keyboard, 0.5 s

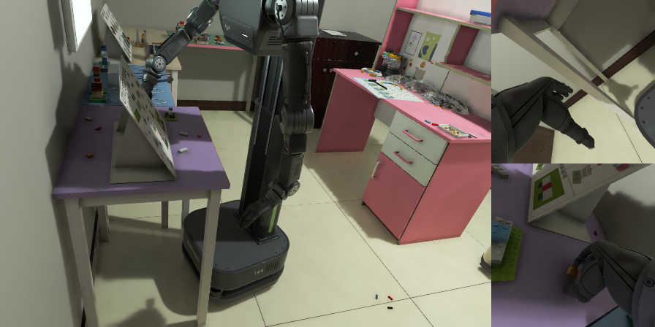R -354 589 1323, -2 100 -1, -36 -2 -93, 5, tips 14 26 90, 15 50 92, 5 37 54, -8 34 49, -18 33 44. L 130 821 941, -14 97 -19, 88 21 43, 81, tips 13 10 103, 18 -89 104, 3 -90 105, -11 -90 102, -24 -88 86. Base. Camera 1361, 7 51 86, 99 -13 0

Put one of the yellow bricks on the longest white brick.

R> d28 r9 w12 e18 x5 middle 0 1 -1 ring 0 1 -2 little 0 1 -1
